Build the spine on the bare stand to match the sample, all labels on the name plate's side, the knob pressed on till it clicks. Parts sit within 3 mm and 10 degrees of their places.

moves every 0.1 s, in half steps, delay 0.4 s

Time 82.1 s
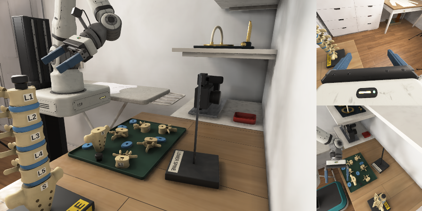C515 R424514401435551444429486569110e415415476

hold
R504500499502494499500
R512502497504484499500
R522506496508470498500
R531510493512454499500
R535514492517444501500
R534518494518442503500
R534520496518440503500
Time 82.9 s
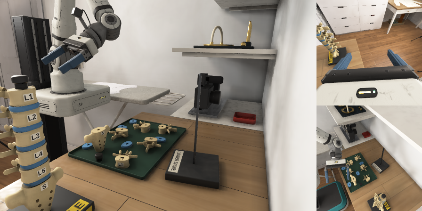C515 R425514400440553440424485563110e414415477

R534520496518440503500
R530520497518440505500
R529522498517442508500
R529522500515442510500
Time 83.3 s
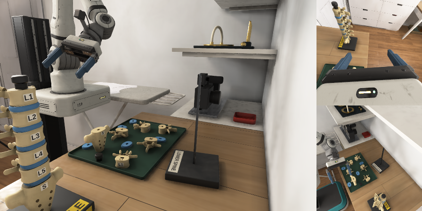C515 R433518399465560428406478527110e408413482

R530522502515442510500
R528522502515440510500
R523522502515440510500
R522524504515442510500
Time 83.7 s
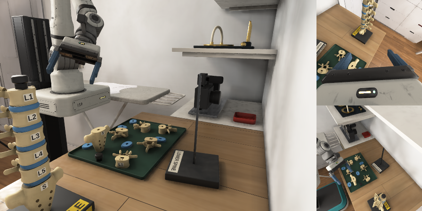C515 R439522399494569428406473482110e401412486

R522524504515442510500
R520522505513444509500
R518520505512446505500
R516518506509450504500
